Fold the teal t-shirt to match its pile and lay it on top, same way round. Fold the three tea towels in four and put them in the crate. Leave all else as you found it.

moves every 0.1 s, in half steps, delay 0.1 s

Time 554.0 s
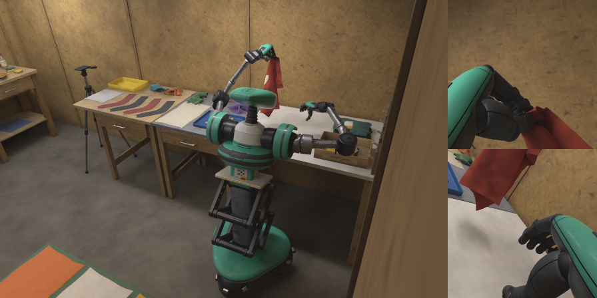C532 R615743736474588539466453582063t515508624i521585625m504586625r487586622l472588610e645728616 L569656782553562558458579455000t516462625i522451625m505452625r487453621l473451609e481713749

R489514534520476506500
R487514535520476506500
R487516535518476504500
R487516535518476504500
R489514534520476506500
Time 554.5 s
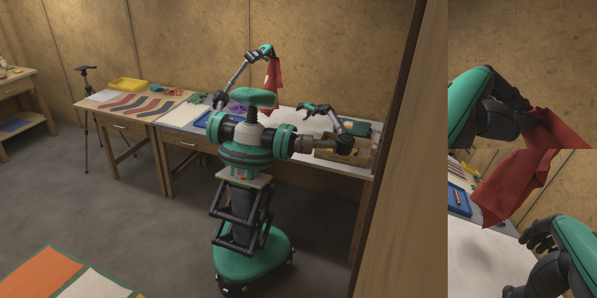C532 R611746745461580546452440564063t515508624i521585625m504586625r487586622l472588610e645735626 L569656782553562558458579455000t516462625i522451625m505452625r487453621l473451609e481713749

R492512528517480506500
R494508520513486504500
R496504510
hold
hold
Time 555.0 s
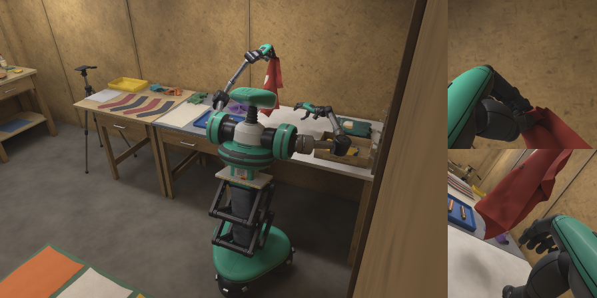C532 R609748749453574548448433553063t515508624i521585625m504586625r487586622l472588610e644741633 L569656782553562558458579455000t516462625i522451625m505452625r487453621l473451609e481713749

hold
hold
R500500500496500504500t500504500i500497500m500497500r500497500l501498500 L500498500494502497500
R501500501494502509500t500506500i500495500m500495500r500495500l501496500 L500498500489504494500
R503500503490506516500t500506500m500495500e499510499 L500496500483504492500
R504500501487510518500t500505500i500495500m500495500r500495500l500497500 L499496501480506489500
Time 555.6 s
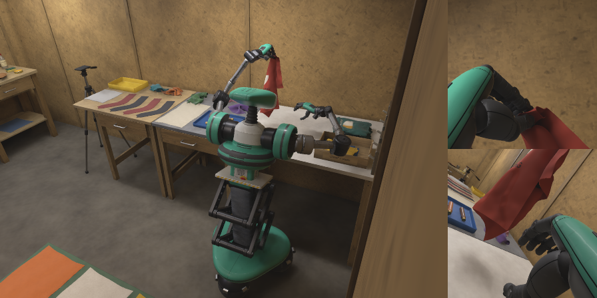C532 R609748750450573546453432556054t515513624i521581625m504582625r487582622l473584610e644741633 L570655782556564553460577450000t516462625i522451625m505452625r487453621l473451609e482713748

R504500501486510520500t500504500i500498500m500499500r500496500l500496500e499512496 L499496501477508489500
R504498501487510521500t501513499i500493499m500497499 L497498503476508487500
R501500501486508523500t500501500i500498500m500499500e497514497 L497496503476508487500
R501500501486508523500t500509499i500494499m500496499 L500496503476508487500
R503500503486510520500t499494501i500502501m500499501e497516497 L500498503476508487500
